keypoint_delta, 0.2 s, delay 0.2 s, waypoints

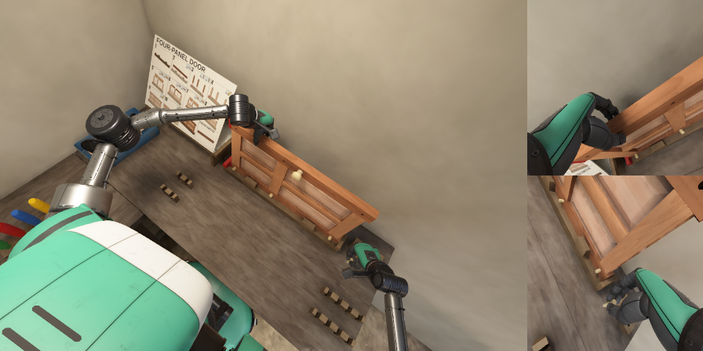R 410 826 145, 4 100 -6, 12 5 99, 2, tips 15 37 124, 24 52 125, 6 56 126, -10 43 56, -22 42 51. L 64 630 499, -1 100 -1, -60 -1 -80, 26, tips 14 -25 127, 23 -66 125, 6 -67 124, -10 -40 59, -21 -40 53. Base. Camera 964, 10 87 49, 99 -12 0

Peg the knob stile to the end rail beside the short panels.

R392483523509500505507499496t500514495i498494498m500492496r500499500l501500500 L500500500510501513491500488t500491498i500505499m500503499r500500500l500500500 B500500500
